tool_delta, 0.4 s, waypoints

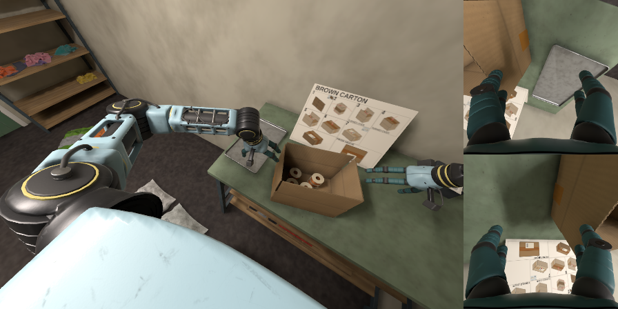R 542 507 245, -16 92 35, -95 -24 20, 112, tips 18 -66 131, 19 67 131, -19 66 131, -19 -66 131. L 114 506 367, 32 92 22, -91 24 34, 112, tips 19 66 131, 19 -66 131, -19 -66 131, -19 66 131. Base. Head 29 54. Camera 693, 0 82 58, 100 0 0

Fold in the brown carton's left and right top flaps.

R509530537500500499500t500500500i500500500m500500500r500500500 L510470536500500500499t500500500i500500500m500500500r500500500 B500500500
